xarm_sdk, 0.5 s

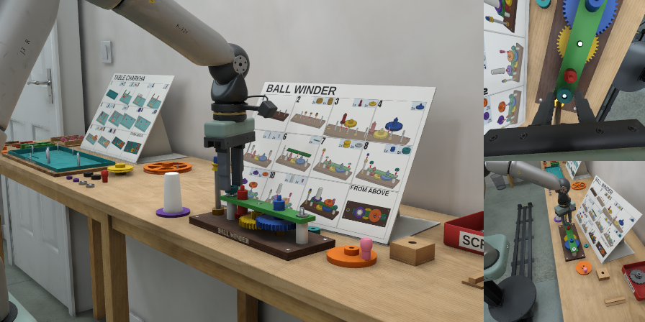R 560 82 87, 1 0 -100, -92 -38 -1, 32. Base. Camera -97 -842 328, 59 79 -17, 80 -60 -1
arm.set_servo_cartesian([560.2, 82.3, 87.0, -179.7, 0.0, -67.6])
arm.set_gripper_position(248)
base.move(0.0, 0.0, 0.0)

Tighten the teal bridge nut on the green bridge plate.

arm.set_servo_cartesian([560.3, 82.3, 90.1, -179.6, -0.1, 0.3])
